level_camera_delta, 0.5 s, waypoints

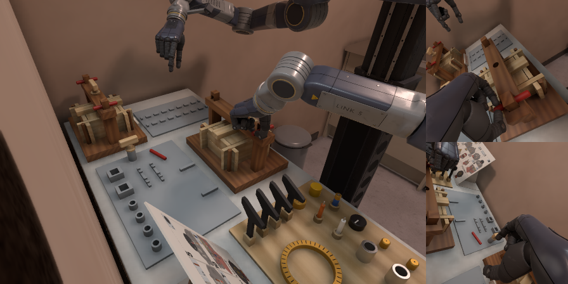R -122 309 835, -5 98 -20, -21 -21 -96, 33, tips 15 14 126, 14 82 127, 6 43 74, -10 40 66, -22 39 60. L 103 393 564, 8 100 5, 57 0 -82, 1, tips 17 -34 107, 19 -55 108, 6 -44 67, -10 -42 60, -21 -40 55. Base. Camera 549, 0 59 81, 100 0 0

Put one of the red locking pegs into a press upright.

R500500500500500500537t500474497i501524497m500500500l500500500 L500500500500500500499t500499499i500503498m500500501r500500500l500501501 B500500500
